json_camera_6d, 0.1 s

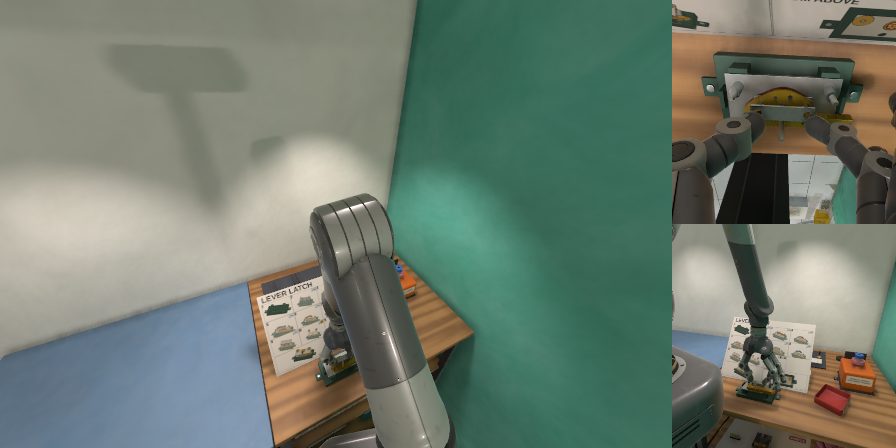R 20 467 788, 5 87 48, 91 -24 34, 36, tips 0 -29 176, 30 99 175, 0 30 178, -30 94 176. Base. Camera 906, 0 -83 -56
{"arm": {"position": [0.020, 0.467, 0.788], "rotation": [-0.413, -0.424, 0.806, 0.910, -0.237, 0.341], "gripper": 0.036, "thumb": [0.000, -0.029, 0.176], "index": [0.030, 0.099, 0.175], "middle": [0.000, 0.030, 0.178], "ring": [-0.030, 0.094, 0.176]}, "base": [0.000, 0.000, 0.000]}

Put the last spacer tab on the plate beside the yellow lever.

{"arm": {"position": [0.020, 0.468, 0.789], "rotation": [-0.412, -0.424, 0.807, 0.910, -0.237, 0.340], "gripper": 0.021, "thumb": [0.000, -0.021, 0.174], "index": [0.030, 0.099, 0.175], "middle": [0.000, 0.018, 0.175], "ring": [-0.030, 0.095, 0.176]}, "base": [0.000, 0.000, 0.000]}
